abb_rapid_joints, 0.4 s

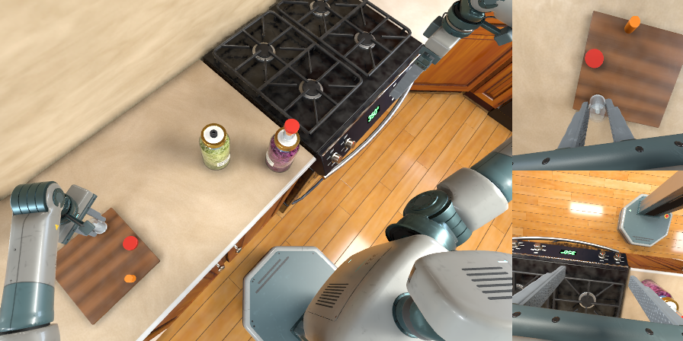R joints 22 117 5 116 -54 102 -154, 335 -501 328, 0 0 -100, 0 100 0, 128. L joints 92 45 -89 82 -89 93 -120, 687 342 69, -1 1 -100, -40 92 1, 34. Torso joints 701. Base. Camera 306 179 913, 20 -31 -93, -71 -70 8
T_ROB_R: MoveAbsJ [21.6,117.5,5.1,115.9,-53.8,101.9,-154.3], vmax, fine, tool0;
T_ROB_R: g_MoveTo 128.0;
T_ROB_L: MoveAbsJ [92.2,44.8,-89.4,81.9,-88.9,92.7,-119.6], vmax, fine, tool0;
T_ROB_L: g_MoveTo 33.7;
Set_torso [701.4];
Set_base [0.0,0.0,0.0];

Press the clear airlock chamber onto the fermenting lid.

T_ROB_L: MoveAbsJ [96.5,43.1,-87.4,82.9,-86.3,97.2,-116.6], vmax, fine, tool0;
T_ROB_L: g_MoveTo 23.8;
Set_base [0.0,-0.1,0.0];
